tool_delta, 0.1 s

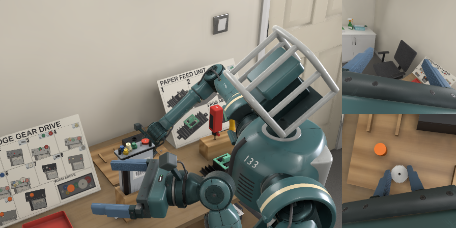R -140 1151 1537, -41 87 28, 57 0 82, 36. L -121 586 706, -97 11 20, 19 -7 98, 110. Base. Camera 1184, 0 52 86, 100 0 0

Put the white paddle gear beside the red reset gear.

R501500498500500500487 L500500500 B500500500
